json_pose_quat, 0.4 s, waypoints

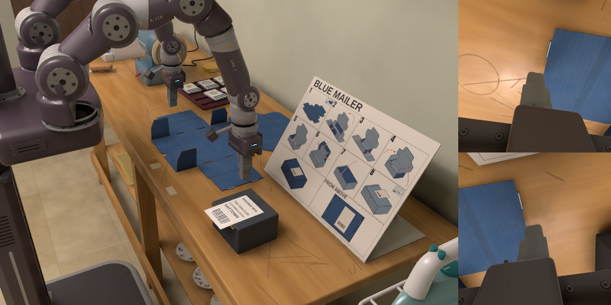R 461 -299 42, 0 -8 -100, 0 -100 8, 0. L 459 220 41, 0 8 -100, 1 -100 -8, 0. Base. Camera -54 -1175 724, 40 76 -52, 88 -47 0
{"right": {"position": [0.461, -0.299, 0.042], "rotation": [0.042, 0.999, 0.001, -0.001], "gripper": 0.000}, "left": {"position": [0.459, 0.220, 0.041], "rotation": [0.041, -0.999, -0.005, 0.001], "gripper": 0.000}, "base": [0.000, 0.000, 0.000]}

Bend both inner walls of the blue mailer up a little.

{"right": {"position": [0.460, -0.300, 0.037], "rotation": [0.044, 0.999, 0.002, 0.003]}, "left": {"position": [0.456, 0.223, 0.035], "rotation": [0.043, -0.999, -0.004, -0.002]}}
